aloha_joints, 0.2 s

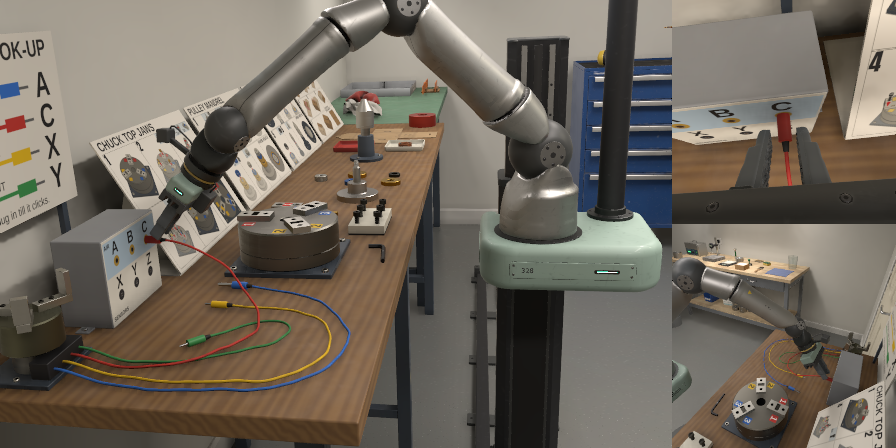R joints 69 39 9 87 -54 28 70, 300 -659 126, -1 -63 -77, -100 2 0, 22. Torso joints 506. Camera 1409 -103 484, -93 -20 -29, -20 98 -5
[1.204, 0.679, 0.149, 1.526, -0.938, 0.482, 1.226, 0.20, 0.506]

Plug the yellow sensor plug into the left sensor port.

[1.141, 0.604, 0.111, 1.630, -0.956, 0.473, 1.299, 0.20, 0.506]
